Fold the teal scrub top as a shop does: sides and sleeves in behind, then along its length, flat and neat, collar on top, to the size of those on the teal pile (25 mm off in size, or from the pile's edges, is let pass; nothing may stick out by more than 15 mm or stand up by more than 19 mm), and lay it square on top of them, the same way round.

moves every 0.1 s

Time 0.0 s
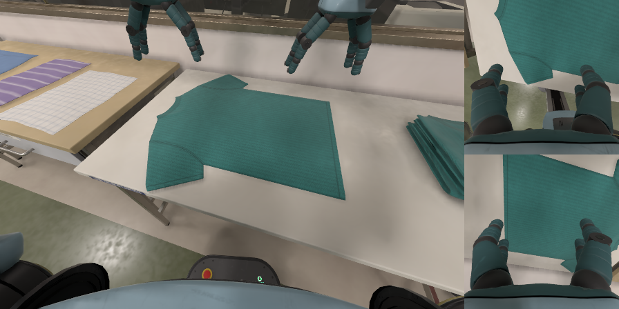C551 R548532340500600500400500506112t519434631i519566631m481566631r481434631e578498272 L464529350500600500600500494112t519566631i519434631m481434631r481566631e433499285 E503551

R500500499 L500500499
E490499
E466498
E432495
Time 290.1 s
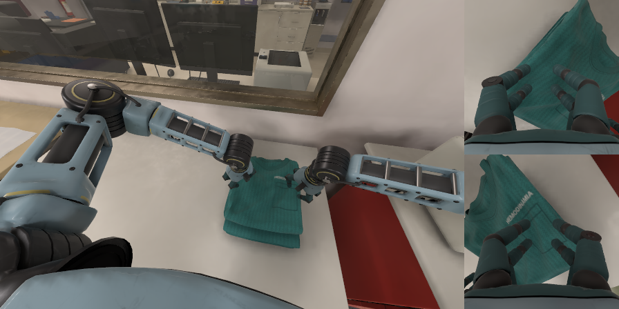C550 R559624315504597525555518418032t519476631i519524631m481524631r481476631e615549257 L506624326505597525582482554032t519524631i519476631m481476631r481524632e432544317 E515550

R490501468501521505500 L496501466499479495500
R489502467501521505500i500501500m500501500 L497501466499479495500t500501500m500499500
R489502467501521505500 L497502466499479495500
R490502467501521505500t500499500m500501500r500499500e503504494 L497502466499479495500i500499500r500501500
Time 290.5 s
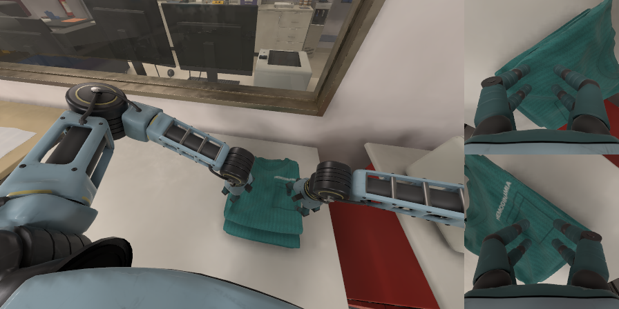C550 R556625305505597525533522408034t519475631i519525631m481525631r481475631e617551254 L505624315505597525566478572034t519525631i519475631m481475631r481525632e433546318 E515550

R490503469501520505500 L496503467499479495500
R490503470501519505500 L496504469499480495500e509505501
R491504472501519505500 L497504471499481495500e509508501
R492504473501518504500i500501500 L497505472499483495500m500499500e509508501
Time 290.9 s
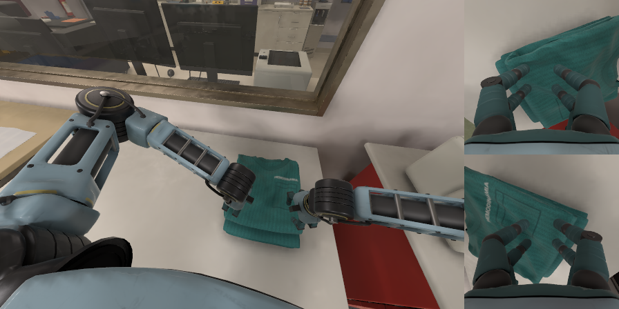C550 R553626295505597525511525404035t519474631i519525631m481525631r481474631e618553252 L505626305505597526547475585035t519525631i519474631m481475631r481525632e435548318 E515550

R492505476501516504500 L497505474499484496500
R492506478501514504500 L498506477499485496500
R493508481501513504500 L498508480499487497500
R494511483500512503500 L498511483500488497500
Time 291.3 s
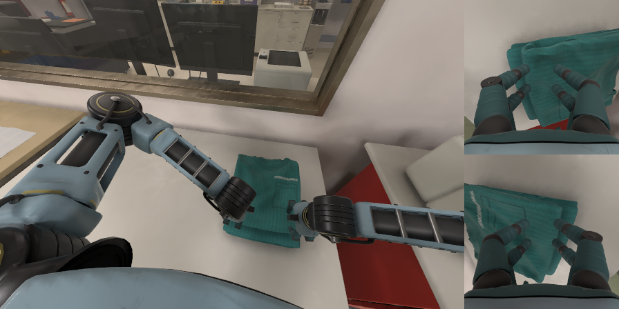C550 R551627288505596526493526404035t519474631i519526631m481525631r481474631e618556251 L504627298505597526530474592035t519525631i519474631m481474631r481525632e438551319 E515550

R495515485500510503500 L499515485500490497500
R495518488500509502500 L499518487500491497500
R496514492 L499514491
hold
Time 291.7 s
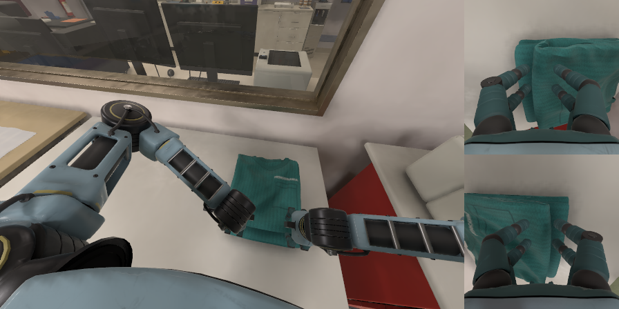C550 R549632284505597525482526405035t519474631i519526631m481526631r481474631e617560251 L504632294505596526520473594035t519525631i519474631m481474631r481525632e440556319 E515550

R499503498
hold
hold
L500500499
R499503499t500502500i500496499m500496499r500505499 L500503499t500497499i500504499m500504499r500495499
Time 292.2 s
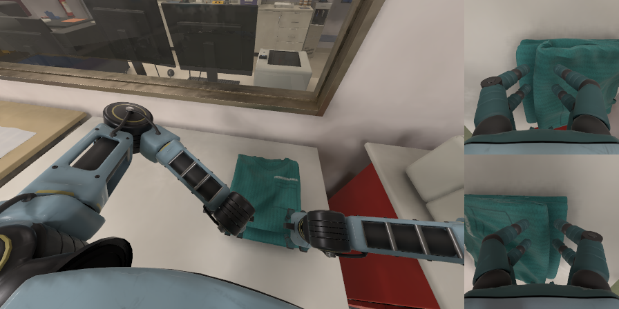C550 R549633284505597525481526405035t519474631i519526631m481526631r481474631e617561251 L504633293505596526519474595035t519525631i519474631m481474631r481525632e440557318 E515550

R499508499t500509498i500486496m500486496r500515496e498501503 L499509500t500493498i500511497m500511497r500488497
R500514500t500503500i500494499m500494499r500507499 L499514500t500497499i500505499m500505499r500494499
R500518500t500513496i500481493m500481493r500519493 L499518501t500490497i500515496m500515495r500485495
R500519500t500499501i500501501m500501501r500499501 L499519500t500500501i500500501m500500501r500500501
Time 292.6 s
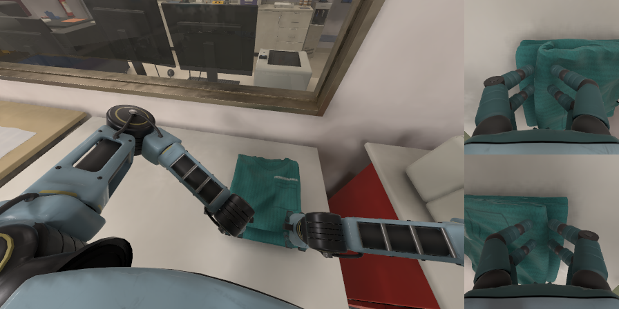C550 R549637284505597525481526405019t519481630i519516629m481516629r481485629e617562252 L504637293505596526519474595021t519520630i519482629m481482629r481516630e441559318 E515550

R499519500i500505502m500505502r500494502 L500519500t500496500i500505499m500506499r500494499
R499516500m500510504 L500517500t500504502i500493503m500493503r500508503
R499514499 L499514500i500494502
R500509499r500496501 L499509499t500504501
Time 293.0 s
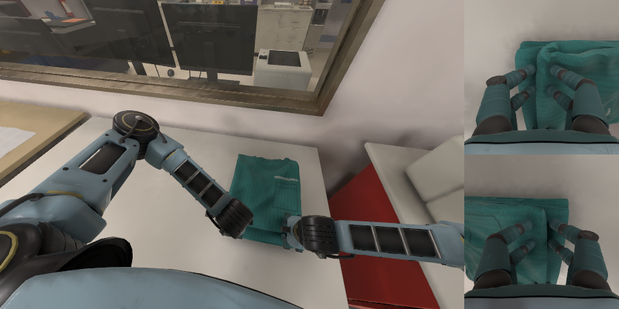C550 R549643284505597525481526405024t519479631i519520630m481520631r481481631e616564253 L504643294505596526519474595021t519519631i519482631m481482630r481517631e441562318 E515550

L499505499r500505501
R500503500t500503499i500495499m500495499r500505499 Lt500498500i500504499m500504499r500496499
Rt500511496i500483494m500483494r500518494 L500502500t500492498i500512496m500512496r500487496
R499501501t500522491i500469485m500468484r500532484 L500502501t500483493i500525489m500525489r500474488
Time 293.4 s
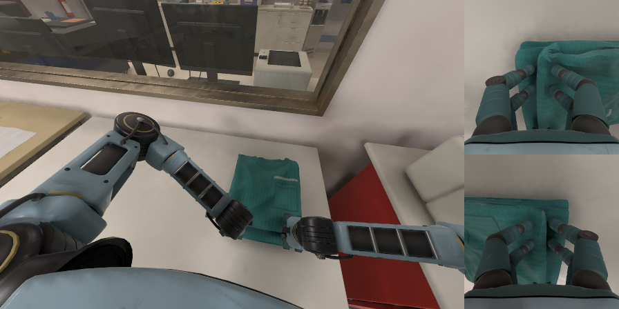C550 R549644284505597526481526405018t519482630i519516630m481515630r481484630e616565253 L504644294505596526519473594019t519519631i519483630m481483630r481517630e441563318 E515550

Rt500530484i500459472m500459471r500542471 Lt500475488i500535479m500535479r500463478
R499501500t500527485i500466474m500464472r500537471 L499501500t500472484i500536473m500537472r500461470
Rt500526485m500466473 Lt500476487i500532477m500534475r500463473
R500502499m500465472r500538470 L499502499t500475485i500533474m500536472r500462470
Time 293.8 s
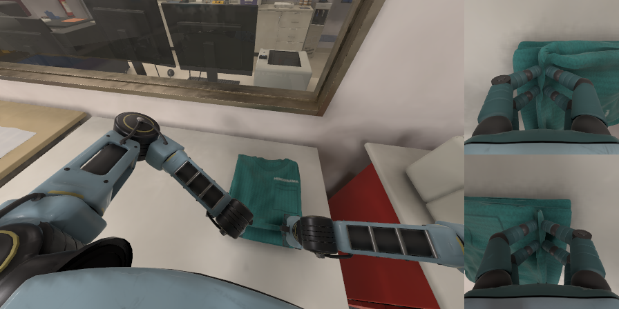C550 R549644285505596526481527405001t519488628i519506626m481507627r481490628e616565253 L504644294505596526519473594001t518511628i519494626m481491628r481510628e441563318 E515550

Ri500468474 L499502500t500475485i500534473m500537471
Rt500526485 Lr500461469
hold
hold
hold
hold
Lm500537470
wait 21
R499501498500500500500 L499500498
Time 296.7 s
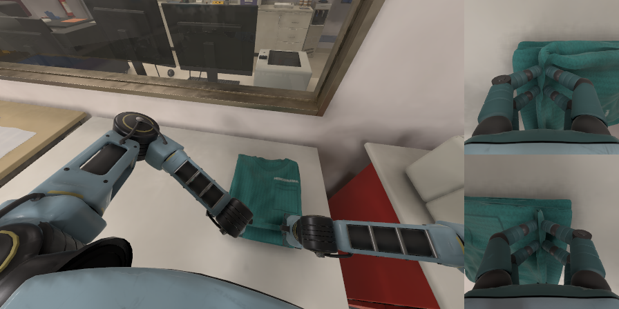C550 R549644285505596526481527405001t519488628i519506626m481507627r481490628e616565253 L504644295506596526519473594001t518511628i519494627m481491628r481509628e441563318 E515550

R499499498501500500500 L499499498501500500500
R499498496502500500500 L499498496502500500500
R499497494503500500500 L498497495503500500500
R498497492503500500500 L498497493504500500500
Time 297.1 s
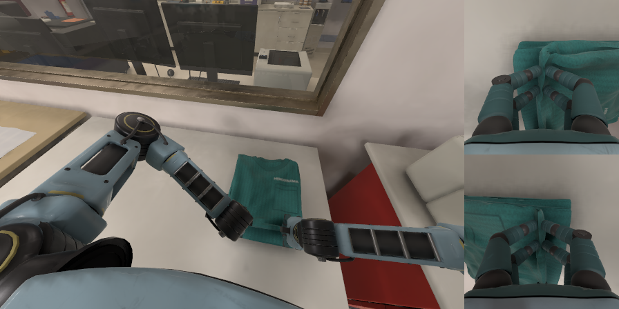C550 R549643284505596529481529406001t519488628i519506626m481507627r481490628e616565252 L504643294506596529519471594001t518511628i519494627m481491628r481509628e442563317 E515550

R498497491504500499500i500467474 L498497491504500499500e508499500
R498498490504500499500 L498498490504500499500
R498500490504500499500t500526484 L498499490504500499500t501474484
R498500490504500499500 L498500490504500499500
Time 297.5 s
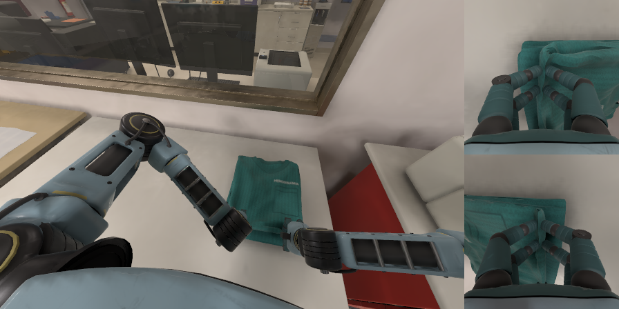C550 R549643282506594533482534408001t519488628i519506626m481507627r481490628e616566251 L503643291507594533518466592001t518511628i519494627m481491628r481509628e444563318 E515550

R498500491504500499500 L497500491504500499500
R497500491 L497500491
R498500492503500499500 L498500492503500500500
R498500494
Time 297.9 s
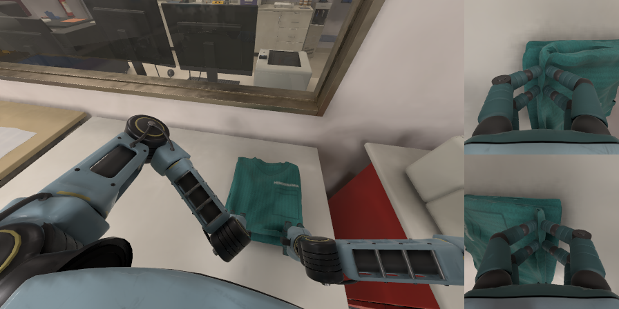C550 R548643279507593536482537409001t519488628i519506626m481507627r481490628e616568250 L503643289507593536518463591001t519511628i519494626m481491628r481509628e446565317 E515550

hold
hold
L499500499
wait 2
R499501499 L499501499
R499503499t500526485i500468475 L499503499t500475485i500533474m500536472r500462470
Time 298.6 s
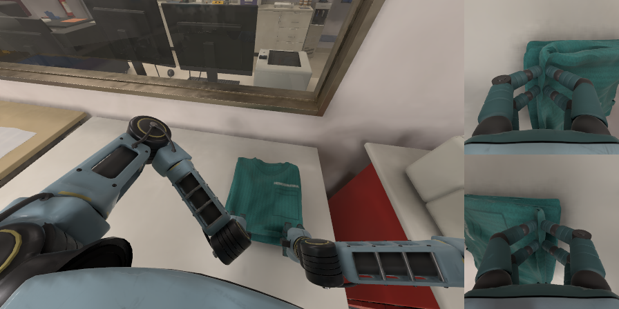C550 R548643279507593537482538409001t519488628i519506626m481507627r481490628e616568250 L503643288507593537518462591001t519511628i519494626m481491628r481509628e447565317 E515550

R499503498499500500500t500525486i500469477m500466474r500537472e500499502 L499503498499500500500t500476486i500531476m500534474r500464472
R499503497498500501500i500470477m500467475r500536473e500497502 L499503497498500500500t500477488i500530478m500533476r500465474
R499501495496500501500t500518491i500477486m500475484r500528482 L498501495497500500500t500483492i500522486m500525484r500473483
R499501494495500501500t500502499i500498499m500496498r500507497 L498500494495500501500t500499500i500502499m500505498r500494497
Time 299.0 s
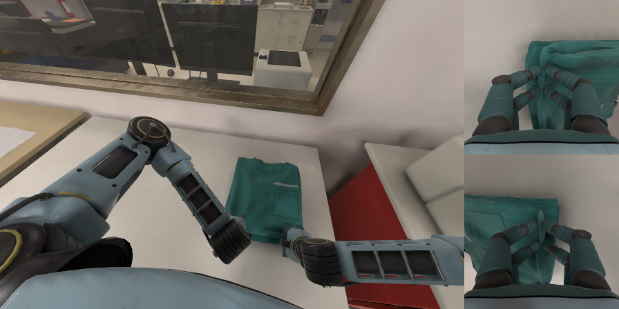C550 R548643278507594535482535408002t519488628i519506626m481507627r481490628e616568251 L503644288507593535518464592001t518511628i519494627m481491628r481509628e447566317 E515550

R499499493494500501500t500491502i500514504m500513503r500490502 L498498493494500501500t500510503i500486504m500489503r500511502
R498497493494500501500t500489503i500518505m500516504r500486503 L498497493494500501500t500512503i500483504m500485503r500514502
R499494495494500501500t500488503i500519504m500518503r500484503 L499494495494500501500t501513503i500481504m500484503r500515503
R499492498494500501500t500491502i500510502m500510502r500490502 L499492497494500501500t501510502i500490502m500490502r500511502
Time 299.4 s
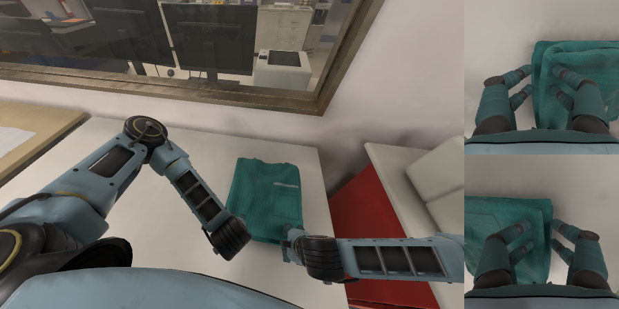C550 R548642277506596529481529406030t519477631i519523631m481523631r481477631e616567251 L502642286506596529519471594030t519524631i519478631m481477631r481523631e445565317 E515550

Rt500497501i500503501m500503501r500497501 Lt500504501i500497501m500497501r500504501
R499496500t500501500i500499500m500499500r500501500 Lt500499500m500501500r500499500
R499498499499500500500t500504499i500495499m500495499r500505499 Lt500497499i500502499m500503499
Rt500508498i500489497m500489497r500511497 Lt500493498i500507498m500508498r500492498
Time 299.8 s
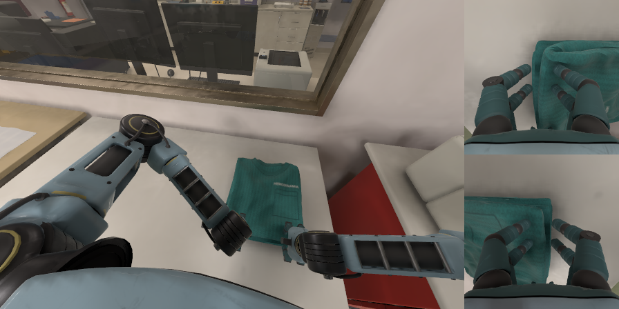C550 R548641276505597526481526405029t519477631i519522631m481522631r481478631e617565251 L502641285505597526519474595031t519524631i519477631m481477631r481524631e444564317 E515550

Rt500508498i500488497m500488497r500512497 Lt500492498i500510497m500510497r500490497
Rt500505499i500493498m500493498r500507498 Lt500495499i500506499m500507498r500493498
Ri500498500m500498500r500502500 Lm500503500r500497500
Rt500494501i500509502m500509502r500491502
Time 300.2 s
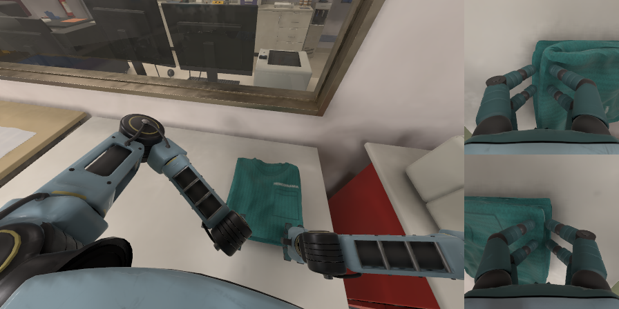C550 R548641276505597525481526405015t519483630i519514629m481514629r481486629e616565251 L502641285505596526519474595018t519518630i519484629m481485629r481516630e444564317 E515550

Li500499501m500499501r500501501
Rt500495501
Ri500504501 Lt500500501
Lm500499501
R499498500497500501500 L499498500497500501500r500501501
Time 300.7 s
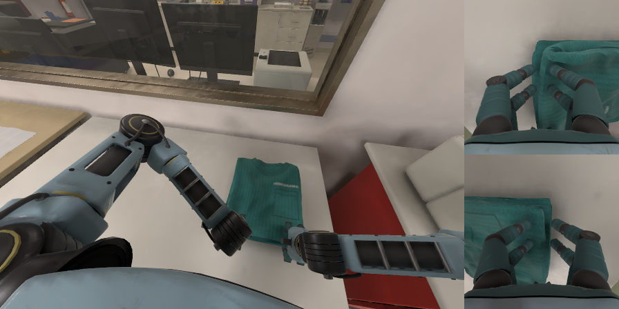C550 R548641276505597525481526405029t519477631i519522631m481522631r481478631e616565251 L502641285505596526519474595019t519518631i519483630m481484630r481517630e444564317 E515550

R500494500493500501500 L499494500493500502500
R500490502489500502500t500502499i500496499m500496499r500503499 L499490502489500503500
R501486503486500503500t500505499i500491498m500491498r500509498 L500486504486500503500t500502500i500498501m500498500r500502500
R502482507486500503500t500511497i500483494m500483495r500517495 L500482507486500502500i500497501m500497500r500502500
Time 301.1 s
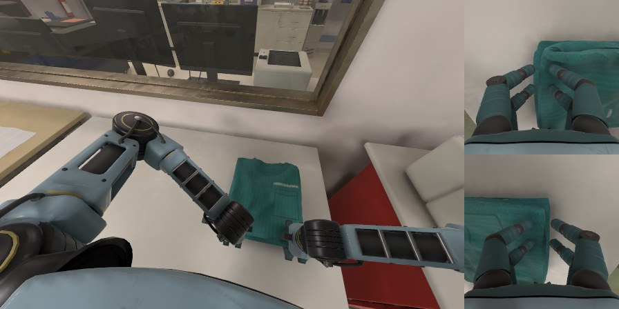C550 R548639277503599516481516403024t519479630i519520630m481520630r481480630e617563251 L502639286502599516519484597020t519518631i519483630m481483631r481518631e440562318 E515550

R504480510488500503500t500500501i500501501m500501501r500499501 L499480511487500502500t500502500m500497500r500502500e481483501
R506480514490500502500t500502500i500496500m500497500r500503500 L499480515490500501500t500499500i500499500m500499500r500501500
R507481515492500502500t500496502i500507503m500507503r500493503 L499482517492500501500t500499500r500499500
R506485515494500501500 L499485517494500501500r500499500
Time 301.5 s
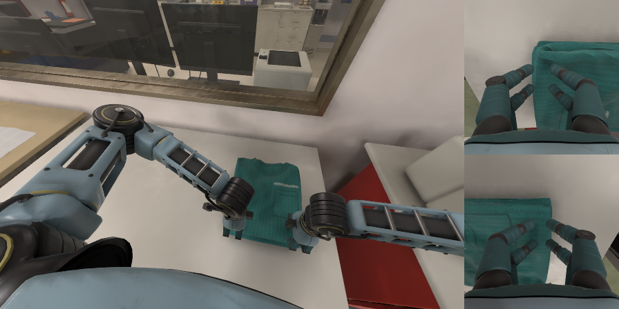C550 R550633280500600503480503402015t519483630i519514630m481515630r481485630e618558251 L502633290501600503520496598022t519519631i519481631m481480631r481520631e435557318 E515550

R505489512 L498489514
R503493508 L498493509
hold
L499499501
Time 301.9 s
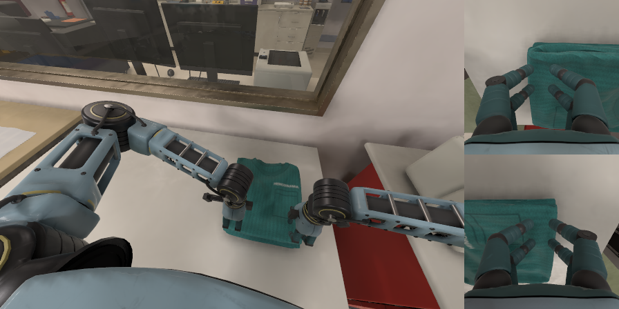C550 R551630284500600500480500402021t519481631i519518631m481518631r481482631e618557251 L502630294500600500520500598022t519519631i519481631m481481631r481519631e432555318 E515550

hold
hold
R501506499 L498506499
R502513499 L498513499
R502520498 L498519499
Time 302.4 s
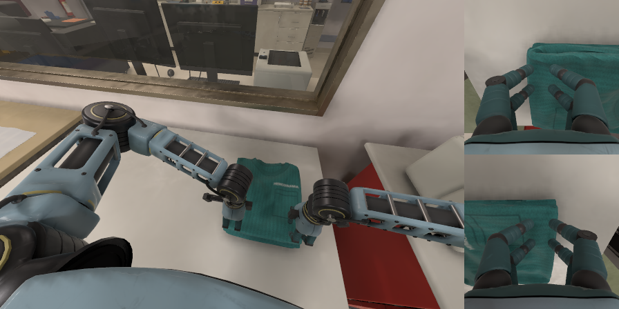C550 R551631284500600500480500402021t519481631i519518631m481518631r481482631e618557251 L501631294500600500520500598022t519519631i519481631m481481631r481519631e432556318 E515550

R501523499 L499522500
R500522499e497506504 L499522500
R499520499 L499521499
R499518499 L499518499
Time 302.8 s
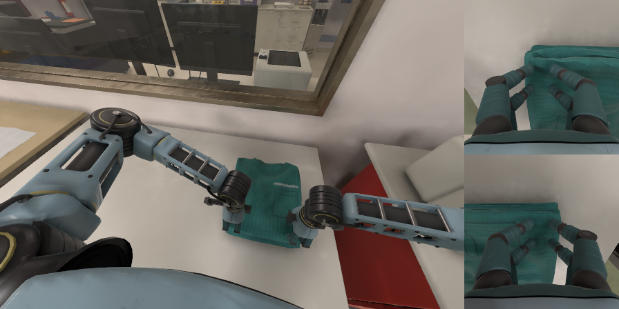C550 R552639284500600500480500402021t519481631i519519631m481518631r481482631e617560252 L501639294500600500520500598022t519519631i519481631m481481631r481519631e433560317 E515550

R498515499 L499515499
R498511500 L500511499
Rr500499500
R499504499 L500504499
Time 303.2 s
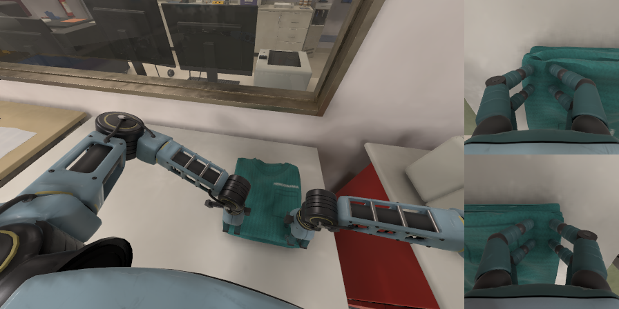C550 R551642284500600500480500402021t519481631i519519631m481518631r481482631e616561253 L501642294500600500520500598021t519519631i519481631m481481631r481519631e433562317 E515550

R499502499m500501500 L500502500
R499496499i500501500 L500496500
R499489499 L500489500
R500481499r500498500 L500481499r500501500
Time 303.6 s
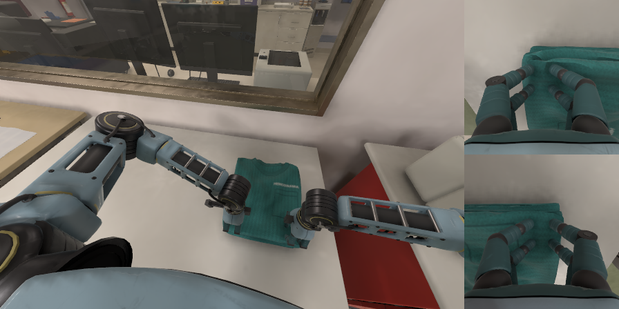C550 R551642284500600500480500402022t519481631i519519631m481519631r481482631e616561253 L501642294500600500520500598021t519519631i519481631m481481631r481519631e433561317 E515550

R500474501 L500475501
R502472510r500499500 L501473509
R504474520r500501500 L503474521
R508480533r500501500 L505480533e496484501
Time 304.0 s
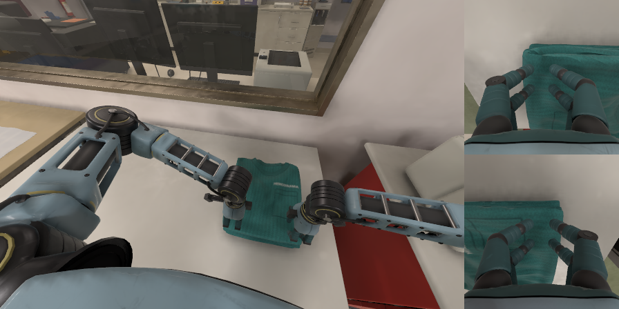C550 R552633287500600501480501402022t519481631i519519631m481519631r481480631e617558253 L502633297500600500520500598022t519519631i519481631m481481631r481520631e432557318 E515550

R509486539 L507486540
R510492540 L507492541r500499500
R509496536 L506496536
R506498524 L504498524
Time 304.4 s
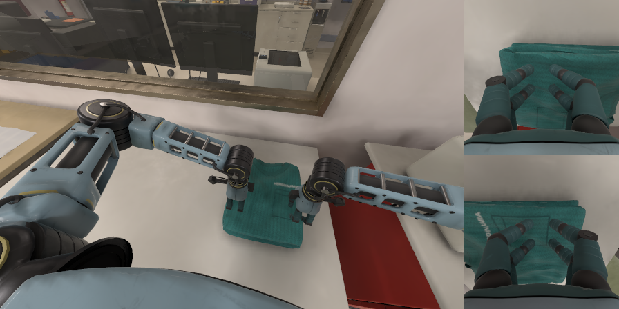C550 R555630299500600500480500402022t519481631i519519631m481519631r481481631e615556256 L504630309500600500520500598022t519519631i519481631m481481631r481519631e431554317 E515550

L502499512
hold
hold
hold
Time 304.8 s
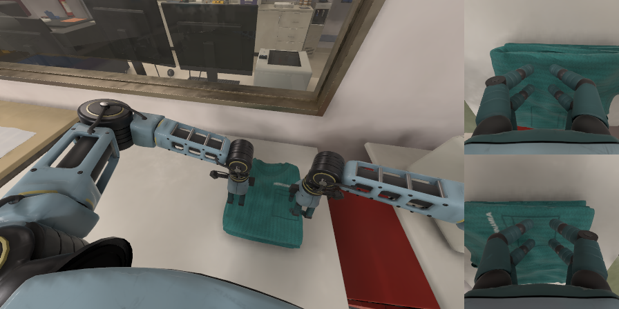C550 R556630302500600500480500402022t519481631i519519631m481519631r481481631e615556257 L505630312500600500520500598022t519519631i519481631m481481631r481519631e431554318 E515550

R500506499 L499506500
R501513499e497503503 L498513500
R501520499e497506503 L498520499
R500523499e496508504 L499523499
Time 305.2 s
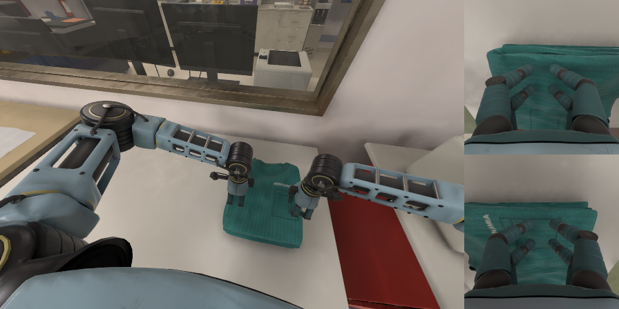C550 R556633302500600500480500402022t519481631i519519631m481519631r481481631e614557257 L504633313500600500520500598022t519519631i519481631m481481631r481519631e432556317 E515550

R499523499e496509504 L500522498
R498520499 L500520499
R499517499 L500517499
R499515499 L500514499
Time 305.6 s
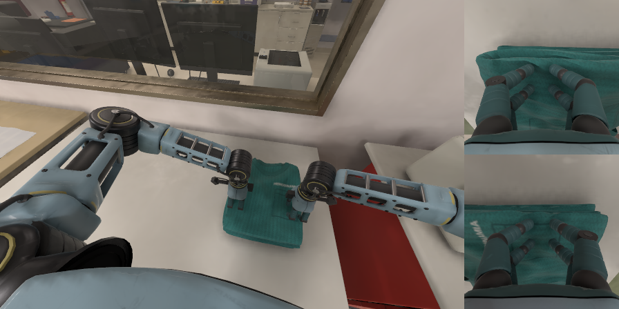C550 R556640302500600500480500402022t519481631i519519631m481519631r481481631e613559258 L505640312500600500520500598022t519519631i519481631m481481631r481519631e433559317 E515550

R499510499 L500510499
R498507499
L499504499
R499502500 L499502499r500501500
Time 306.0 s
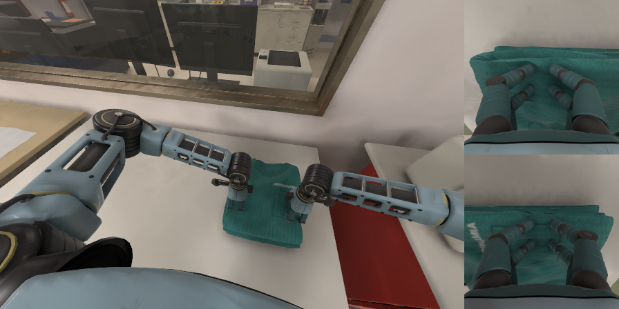C550 R556642302500600500480500402022t519481631i519519631m481519631r481481631e613561259 L505642313500600500520500598021t519519631i519481631m481481631r481519631e433560317 E515550

R499496500 L499496499i500499501
R499489500t500501500 L499490499
R499481500i500501501 L499482499
R500474501 L500475501
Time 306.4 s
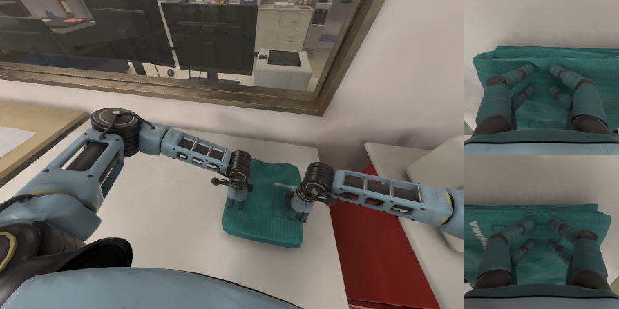C550 R556640302500600500480500402021t519481631i519519631m481519631r481481631e613559258 L505640312500600500520500598022t519519631i519481631m481481631r481519631e433559317 E515550

R502472509 L502472510
R505474520t500499500i500499500 L504474521
R508480532 L507480532
R509486539 L508486540
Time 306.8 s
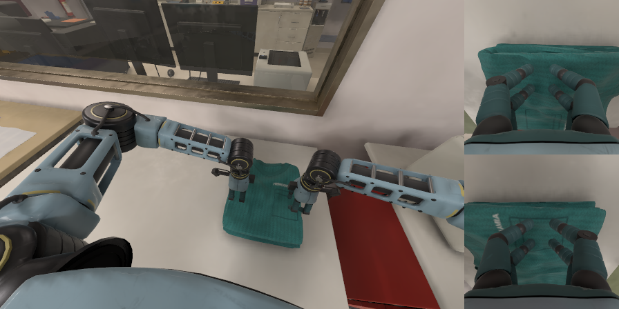C550 R557632308500600500480500402022t519481631i519519631m481519631r481481631e613556259 L506632318500600500520500598022t519519631i519480632m481481631r481519631e432555318 E515550

R509492540 L509492540
R509496536 L507496536
R506498524 L504498524
L502499512
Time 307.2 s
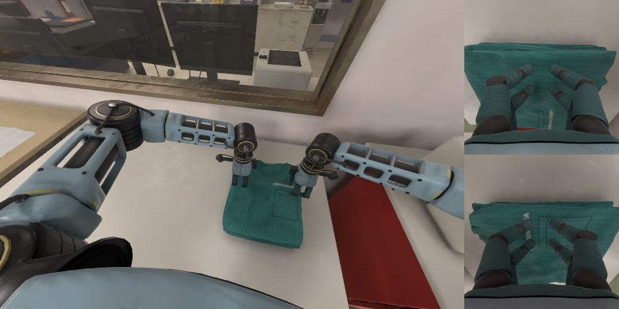C550 R560630319500600500480500402022t519481631i519519631m481519631r481481631e609556263 L508630330500600500520500598022t519519631i519480632m481481631r481519631e435555318 E515550

R501499503
hold
hold
hold
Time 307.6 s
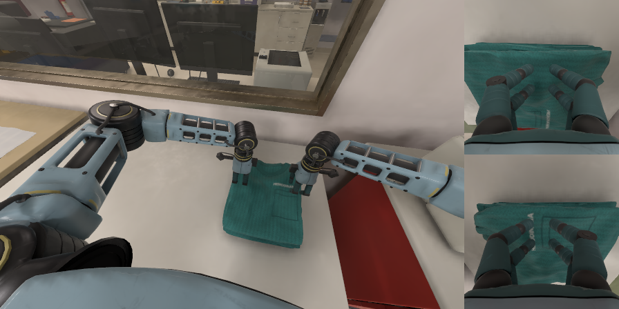C550 R561630320500600500480500402022t519481631i519519631m481519631r481481631e609556264 L509630331500600500520500598022t519519631i519480632m481481631r481519631e436555318 E515550

R499506499 L499506499
R499513499 L499512499e503503500
R499519499 L499519499
R500522499 L500522499
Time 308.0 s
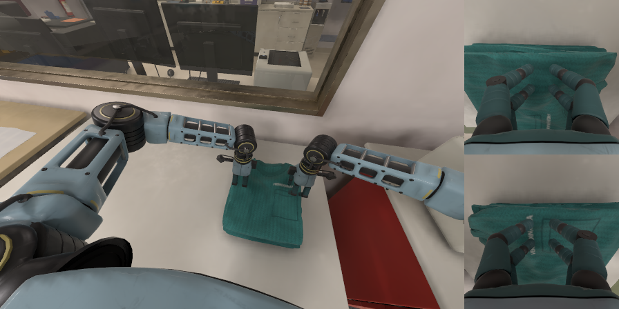C550 R560634320500600500480500402022t519481631i519519631m481519631r481481631e609558264 L509634331500600500520500598022t519519631i519480632m481481631r481519631e436556318 E515550

R500522499 L500523499
R499520499e495507504 L500520499
R498517499e495506504 L500516499
R498514499e495503505 L500512499
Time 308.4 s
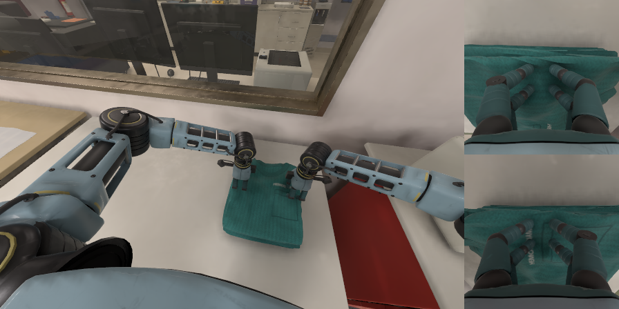C550 R560641320500600500480500402022t519481631i519519631m481519631r481481631e607560265 L509640331500600500520500598022t519519631i519480632m481481631r481519631e438559318 E515550

R498510499e496503504 L500509499
R499506500e497502503
Re498504501 Li500500499
Ri500501500
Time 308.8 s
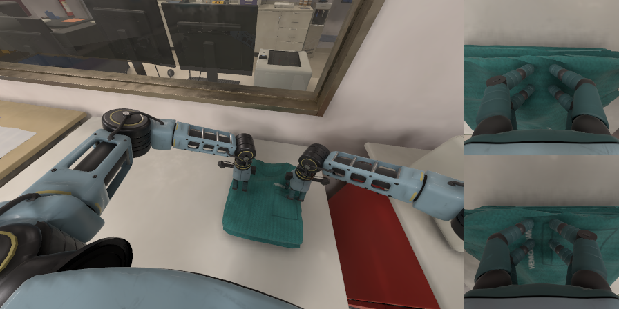C550 R560642321500600500480500402022t519481631i519519631m481519631r481481631e607561266 L509642331500600500520500598022t519519631i519481631m481481631r481519631e438560318 E515550

R499496499 L499497500
R500490499 L499491500r500500501
R500481499 L499483500
R500474501 L500476501i500500501
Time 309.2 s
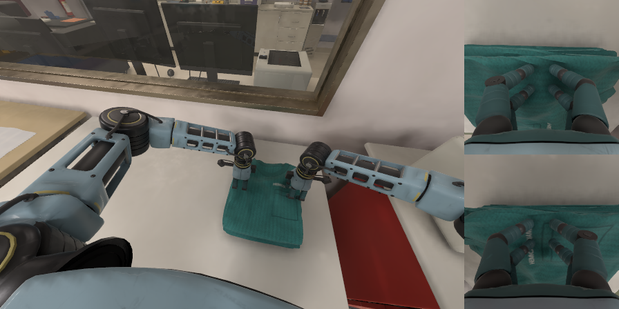C550 R560639320500600500480500402022t519481631i519519631m481519631r481481631e607560265 L509639331500600500520500598022t519519631i519481630m481481631r481519631e438559318 E515550

R502472510 L502473509
R504474520 L504474520
R507480532 L506480532
R508486540 L507486540
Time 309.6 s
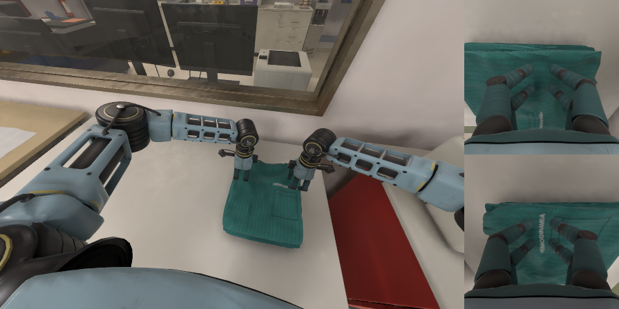C550 R562631328500600500480500402022t519481631i519519631m481519631r481481631e606557267 L510631338500600500520500598022t519519631i519481631m481481631r481519632e439556318 E515550

R508492540 L508492541
R507496535 L507496536
R505498523 L504498523
L502498511
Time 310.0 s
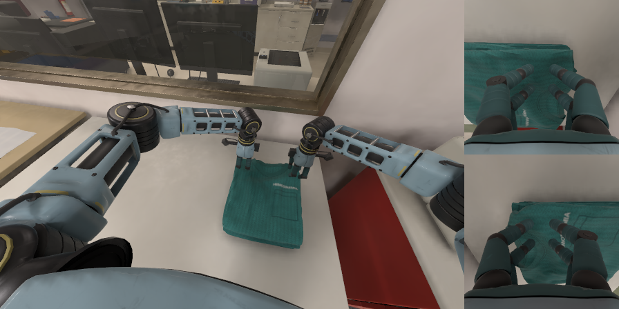C550 R564630338500600500480499402022t519481631i519519631m481519631r481481631e600557272 L512630349500600499520501598022t519519631i519481631m481481631r481519632e444556318 E515550

hold
R500499500 L500499500
hold
hold
R499506500 L500507499
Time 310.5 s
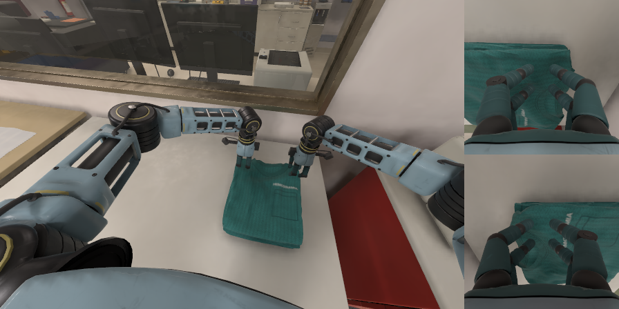C550 R564630339500600500480500402022t519481631i519519631m481519631r481481631e600557273 L513630349500600500520500598022t519519631i519481631m481481631r481519632e445556318 E515550

R499513499 L500513499
R499518499 L499519499
R500520499 L499520499
R500519500 L499519500
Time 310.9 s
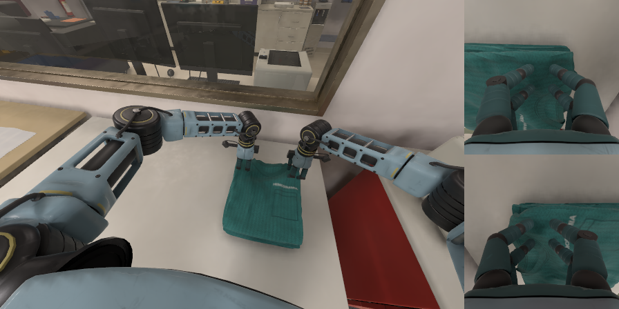C550 R564635339500600500480500402022t519481631i519519631m481519631r481481631e599560273 L513635349500600500520500598022t519519631i519481631m481481631r481519632e446559318 E515550

R500517501 L500517500
R499513503 L500513501
R499510504 L501510502
R499508505 L501507503
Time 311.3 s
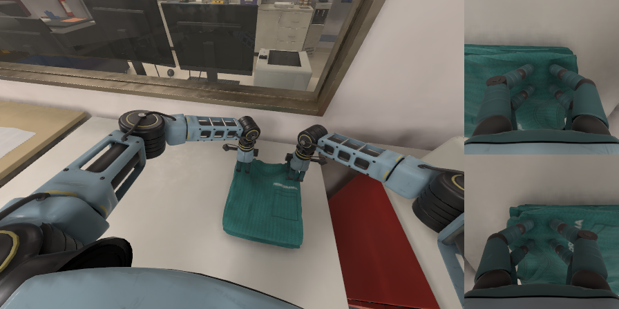C550 R564640340500600500480500402022t519481631i519519631m481519631r481481631e597562274 L513640350500600500520500598022t519519631i519481631m481481631r481519632e447561317 E515550

R500507506 L501506504
R499507505 L500505503
R500506504 L500505503
Li500500499
